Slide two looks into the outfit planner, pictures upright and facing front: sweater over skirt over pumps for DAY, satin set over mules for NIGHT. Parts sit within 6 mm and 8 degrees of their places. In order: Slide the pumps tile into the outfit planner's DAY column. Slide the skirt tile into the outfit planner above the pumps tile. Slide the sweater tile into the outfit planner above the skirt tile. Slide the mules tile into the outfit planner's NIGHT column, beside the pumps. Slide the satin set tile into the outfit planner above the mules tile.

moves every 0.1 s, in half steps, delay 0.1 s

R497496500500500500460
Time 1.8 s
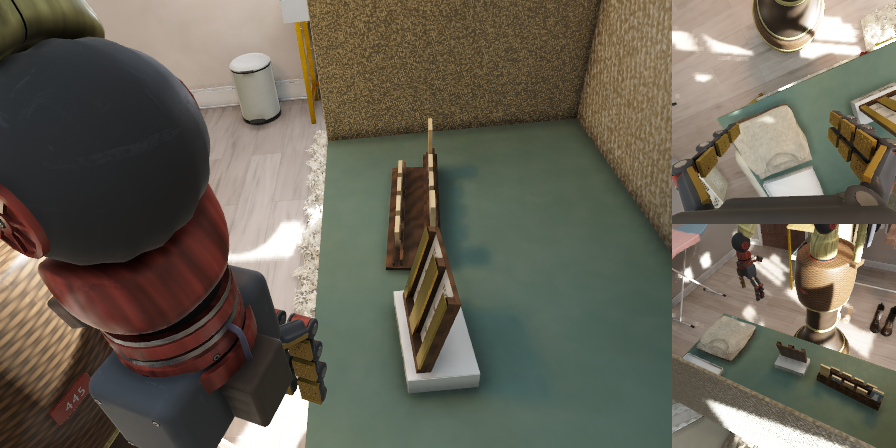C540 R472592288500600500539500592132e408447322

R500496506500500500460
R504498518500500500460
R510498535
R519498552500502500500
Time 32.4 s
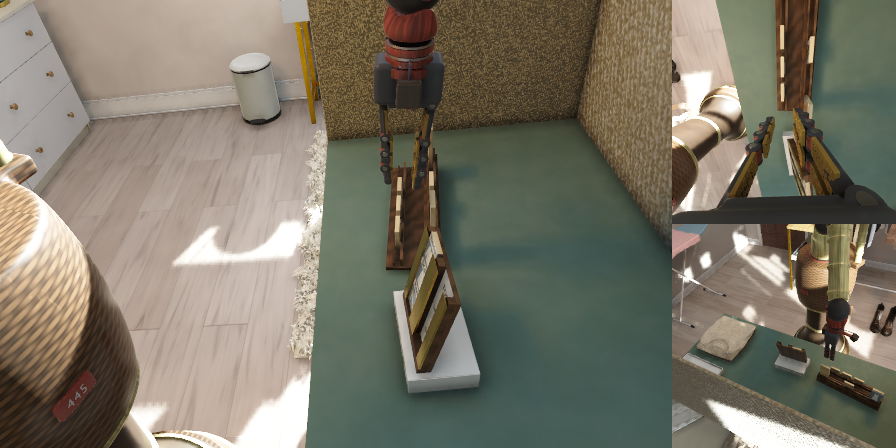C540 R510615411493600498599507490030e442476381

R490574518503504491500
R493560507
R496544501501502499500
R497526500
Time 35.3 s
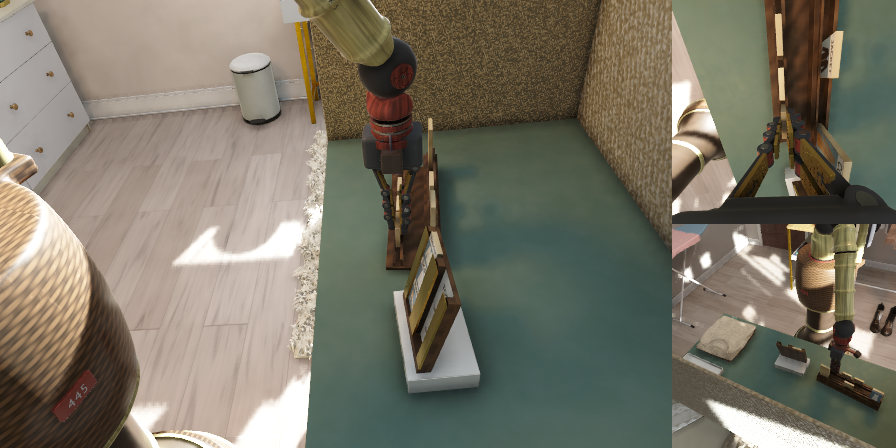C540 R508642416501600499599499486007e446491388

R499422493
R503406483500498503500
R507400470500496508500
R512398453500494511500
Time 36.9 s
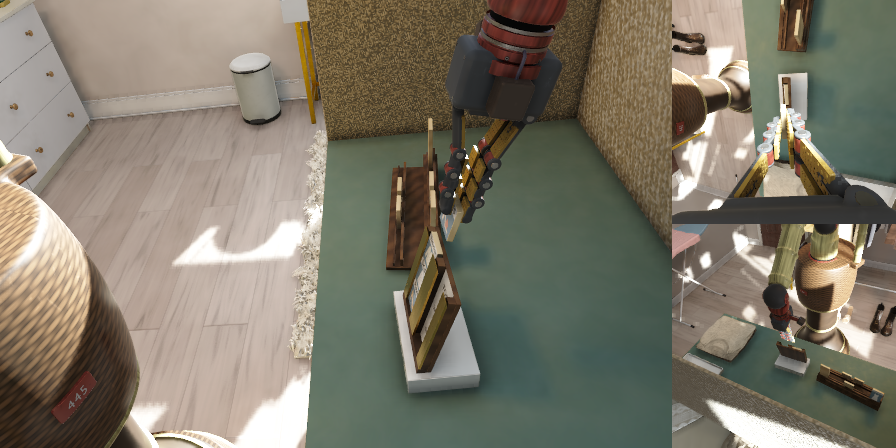C540 R522593361475597500597525501007e448472354

R493530473
R491522489
R493510496
R496502499
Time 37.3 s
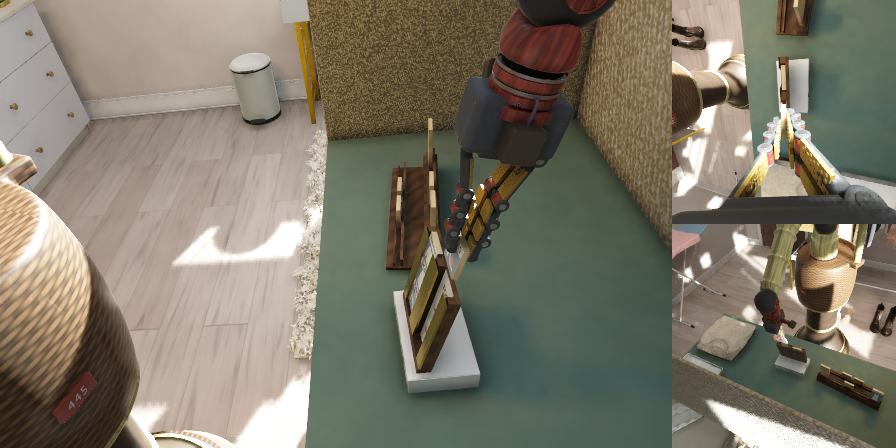C540 R522600354474596499596526502007e450476351

hold
hold
hold
R494508500
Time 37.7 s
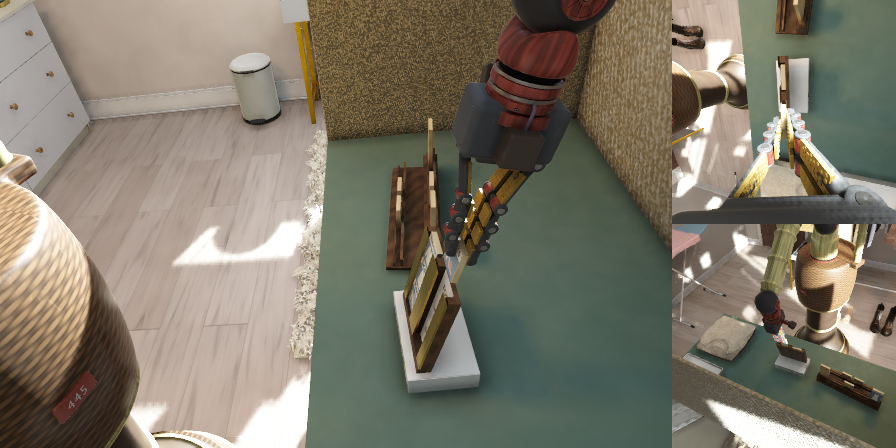C540 R522601353474597499596526502007e450476351

R492520500
R490528499
R492526500499500499500
R492522500
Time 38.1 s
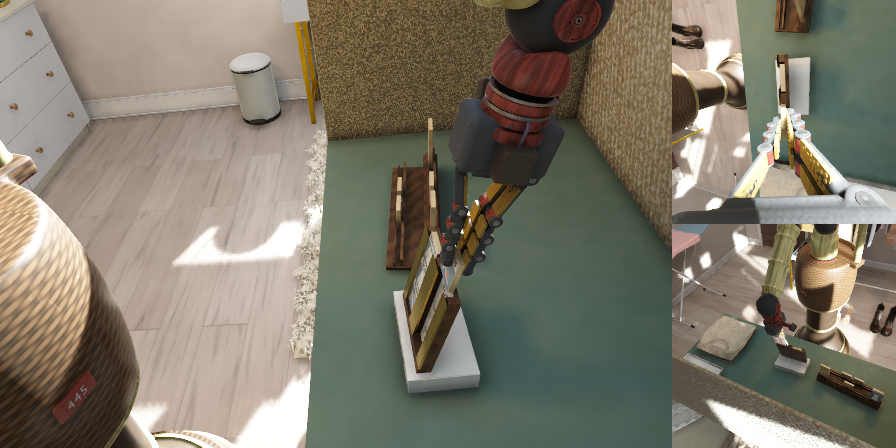C540 R521606354474596499596526502007e451478351

R492518500
R493516499
R493514499500500500523
R494508497
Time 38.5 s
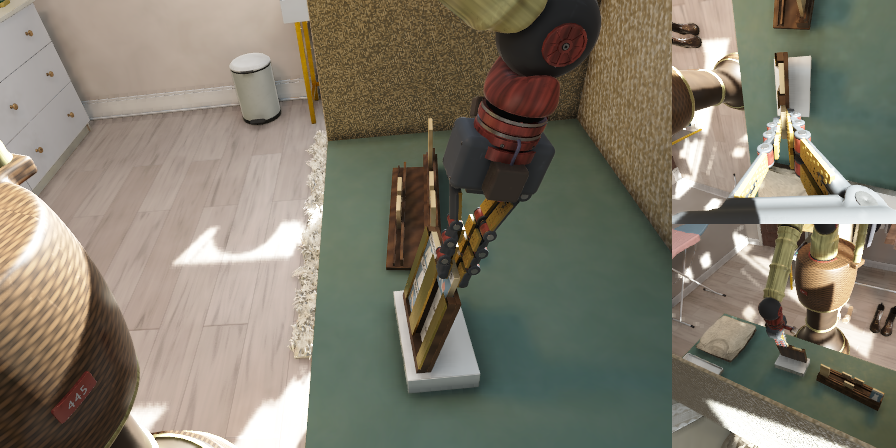C540 R520610354474597499597526502007e452480352

R496504499
hold
hold
hold
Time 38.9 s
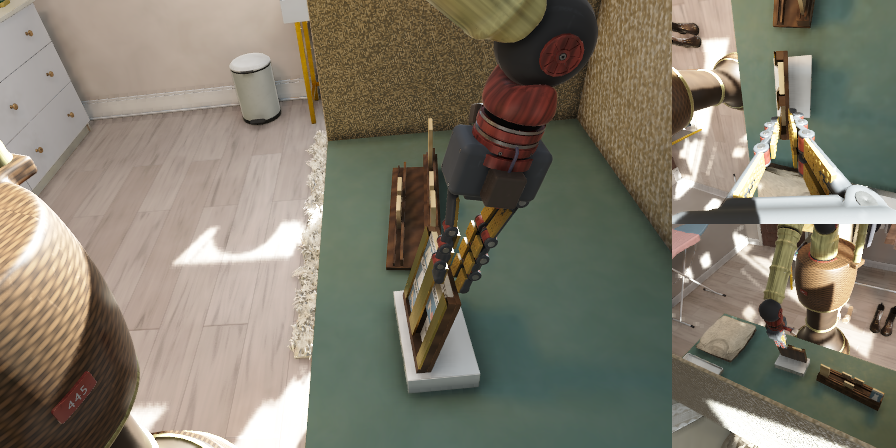C540 R520612354474597499597526502018e453481352

hold
hold
hold
R500484500
R503472503
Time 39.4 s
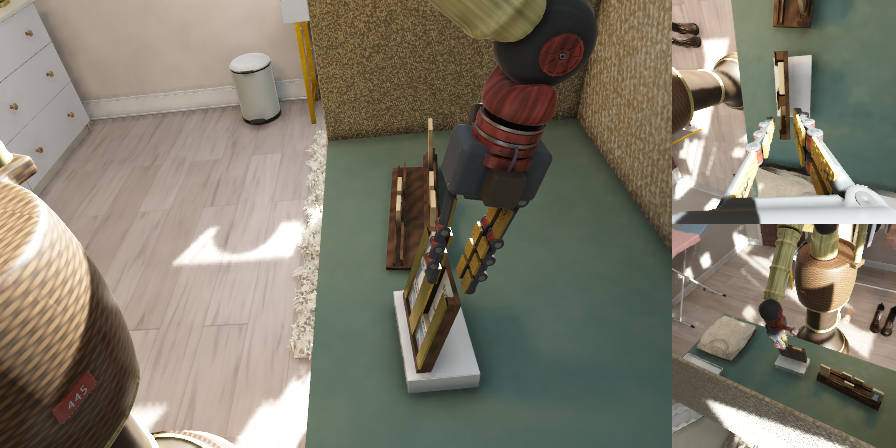C540 R519612354474597499597526502030e453481352

R509458517
R510452535
R513454566500500497500
R512462590500502494500
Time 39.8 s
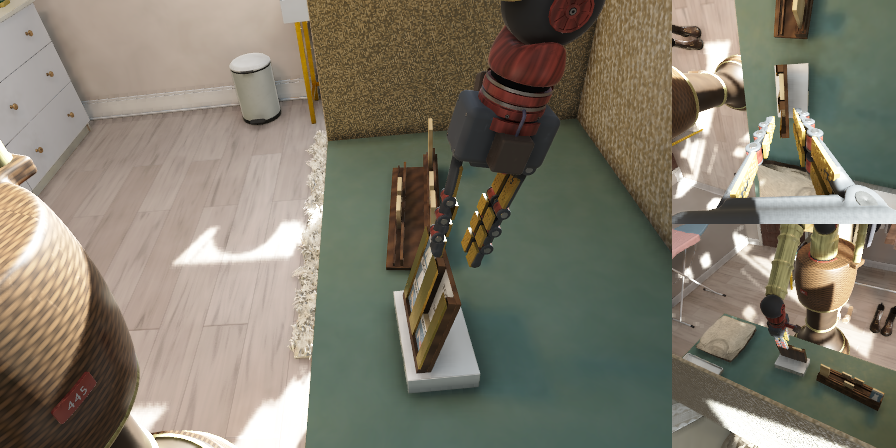C540 R522603359474597499597526502030e451478354

R509472607499504493500
R509478613500506492500
R508486615501506490500
R506490616501506490500
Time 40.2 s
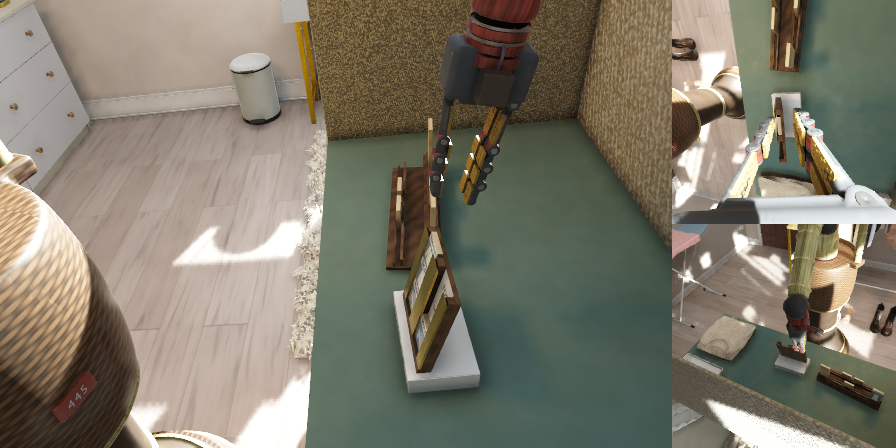C540 R525598383480598498598520498030e449476364

R505496617500506489500
R505498617500504489500
R505502617503504489500
R503504616503506489500
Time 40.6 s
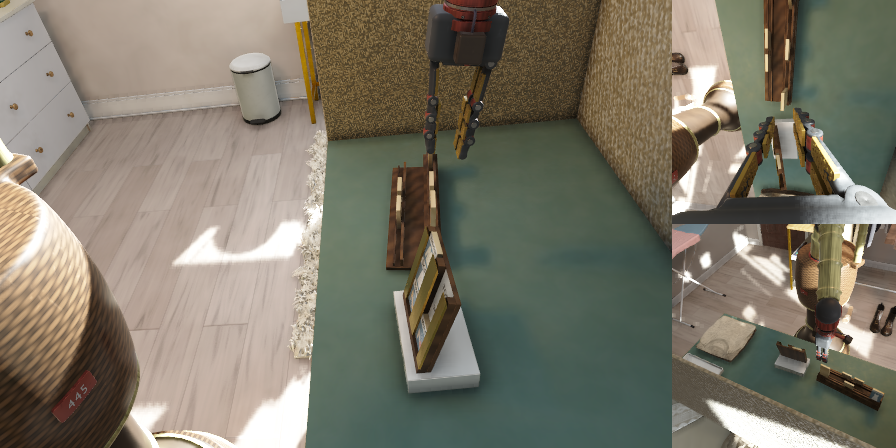C540 R527598408487599498599513495030e448478377

R503510616501506490500
R503510616501506490500
R502516615503506489500
R501520613501506487500
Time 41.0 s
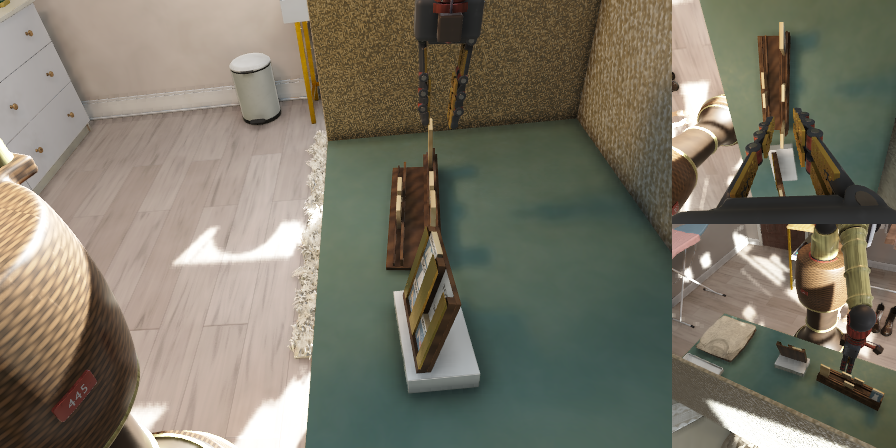C540 R529601434494600499599506490030e447485390

R501526607501504490500
R501530602503504491500
R500536585
R500536568501502496500
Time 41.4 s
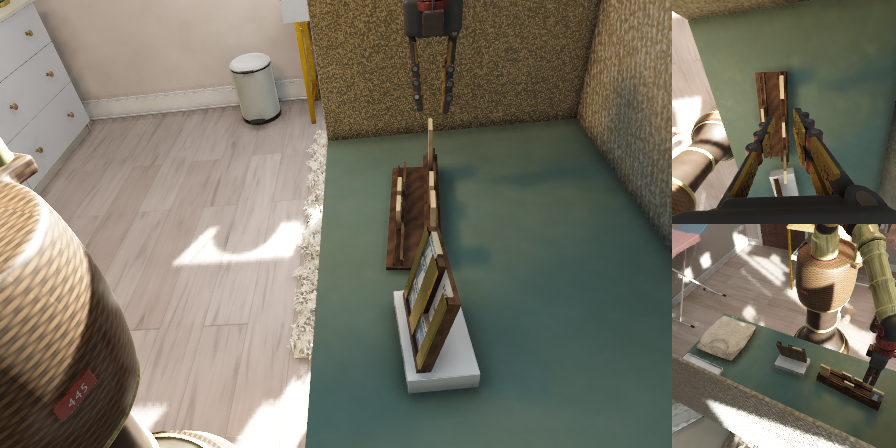C540 R530608457500600499599500487030e447495403

R499534544
R499530524
R499520510
R497510503
